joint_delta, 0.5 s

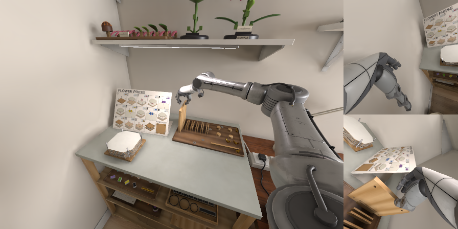R joints 74 77 -69 84 98 -41 -28, 782 -455 204, 33 -15 -93, 70 70 14, 25, tips 15 30 134, 26 72 135, 7 72 135, -11 44 71. L joints 101 84 -70 97 -89 80 -142, 604 301 379, 0 0 -100, -100 0 0, 104, tips 9 10 133, 25 -112 135, 6 -113 135, -11 -113 131. Torso joints 684. Base. Head -27 30. Camera 136 -41 557, 77 -39 -51, -45 -89 0

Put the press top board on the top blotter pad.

R488500498507488517505500t500500500i500500500r500500500 B500500500
